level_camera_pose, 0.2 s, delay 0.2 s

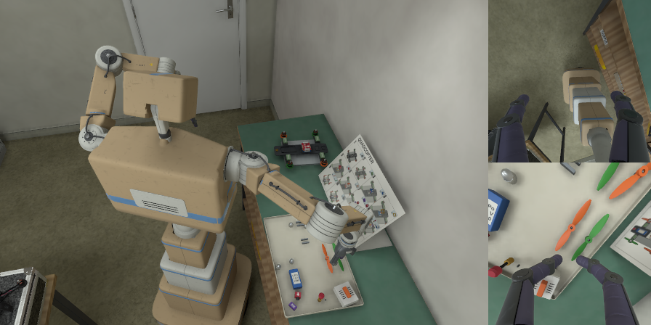R 351 1214 559, 0 100 0, 76 0 66, 21, tips 0 -19 146, 0 18 147. L -307 1014 1141, 0 100 0, 97 0 -25, 126, tips 0 75 146, 0 -74 147. Base. Camera 1293, -1 75 66, 100 1 0
R588804390500600500576500566021t500500500i500500500 L423753535500600500597500475126t500500500i500500500 B500500500

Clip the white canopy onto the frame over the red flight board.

R591803368500600500589501545021
